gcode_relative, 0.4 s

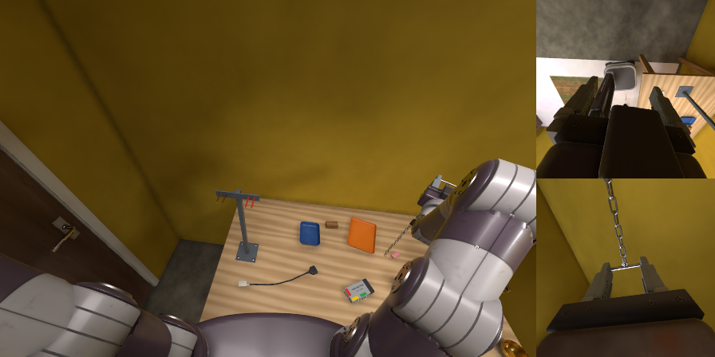R 464 -549 1414, 74 -67 0, 67 74 0, 49. L 127 498 1247, 0 0 -100, 96 -28 0, 94. Base. Camera 22 1 1864, 72 0 -69, 1 -100 0

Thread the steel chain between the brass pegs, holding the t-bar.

T1 G91 G1 X2.5 Y3.1 Z0.2 A-0.2 B0.0 C0.0 S38.1
T2 G91 G1 X2.2 Y2.7 Z-1.5
M100 (base) -65.2 55.2 2.6
